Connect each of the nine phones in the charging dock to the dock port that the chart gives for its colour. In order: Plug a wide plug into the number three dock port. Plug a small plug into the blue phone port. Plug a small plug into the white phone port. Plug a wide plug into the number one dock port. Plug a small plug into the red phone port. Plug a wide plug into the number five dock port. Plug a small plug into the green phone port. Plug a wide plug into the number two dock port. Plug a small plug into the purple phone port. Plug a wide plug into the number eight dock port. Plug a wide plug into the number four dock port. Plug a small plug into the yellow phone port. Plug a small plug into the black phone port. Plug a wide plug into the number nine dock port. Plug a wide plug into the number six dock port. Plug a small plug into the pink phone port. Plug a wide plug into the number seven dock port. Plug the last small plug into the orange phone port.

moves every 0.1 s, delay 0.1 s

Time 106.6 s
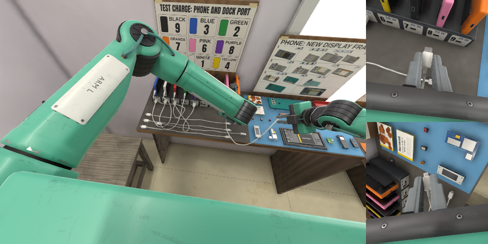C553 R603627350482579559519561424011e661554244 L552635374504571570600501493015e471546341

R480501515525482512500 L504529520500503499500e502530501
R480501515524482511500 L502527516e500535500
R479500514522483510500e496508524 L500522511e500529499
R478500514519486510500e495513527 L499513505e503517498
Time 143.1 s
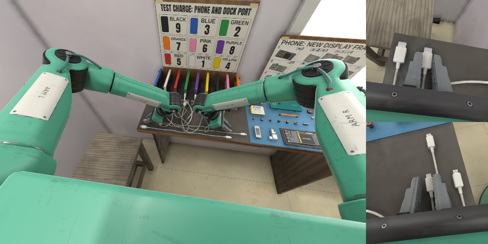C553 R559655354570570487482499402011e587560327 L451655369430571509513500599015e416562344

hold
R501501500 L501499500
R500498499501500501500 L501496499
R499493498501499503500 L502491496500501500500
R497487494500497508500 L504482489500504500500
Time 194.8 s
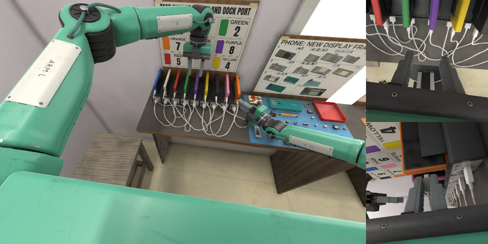C553 R570637386440500580500600500011e646585276 L514605397497599484597499477040e445538345

R499499503
R500499504
R501498506
R502498508
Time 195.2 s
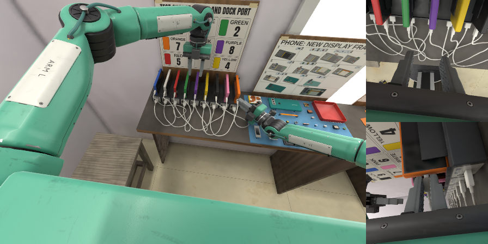C553 R571637387439500579500600500011e645585277 L514605397497599484597499477040e445538345

R503498509
R504497511
R504497513
R505497515
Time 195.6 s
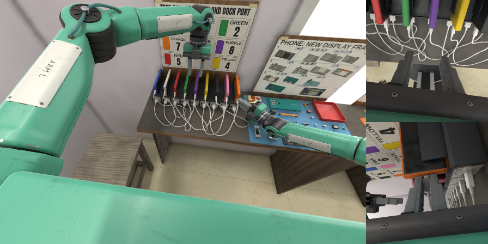C553 R571637388438500578500600500011e645584280 L514605398497599484597499477040e446539346

R505497513
R506497515
R499500501500500500500
R499499501500502500500
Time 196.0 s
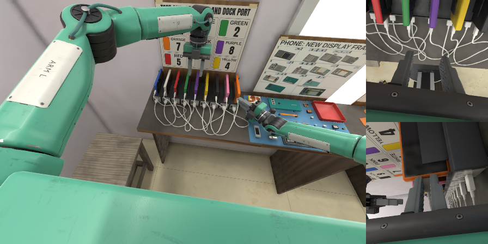C553 R572637390437500578500600500011e644584281 L514604398497599484597499477040e446539347

hold
hold
hold
hold
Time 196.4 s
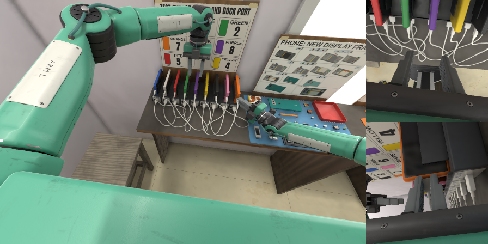C553 R571637389438500578499600500011e644584279 L514605398497599484597499477040e445538345

R499499499500500500500
hold
hold
R499499499
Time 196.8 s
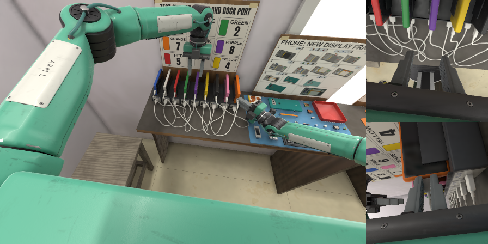C553 R571637388438500578499600500011e645584279 L514605397497599484597499477040e445538345

hold
R499499499500501500519
R500499500500502499500
R501498500
hold
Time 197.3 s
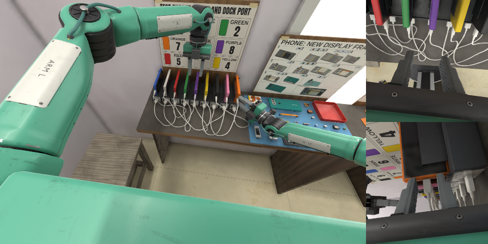C553 R571637388439500579500600500030e645585278 L514605397497599484597499477040e445538345

R500498497
R503499493
R508496487
R514491479
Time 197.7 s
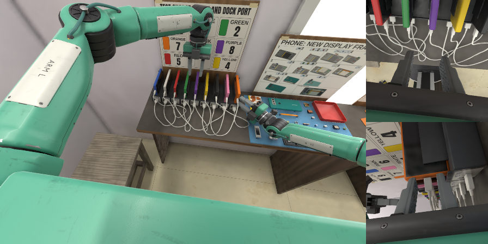C553 R573637387439500579500600500030e646584277 L514605397497599484597499477040e445538345

R519483473
R521474469
R521468468
R521466469500500500500
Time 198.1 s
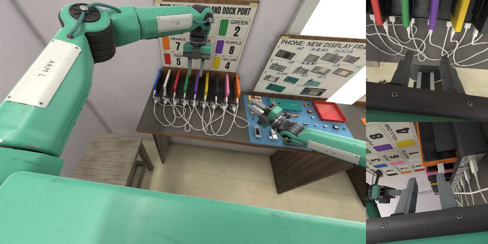C553 R581628375439500580500600500030e653578266 L514605397497599484597499477040e445538345

R518470474
R513478481
R506487489
R501494495
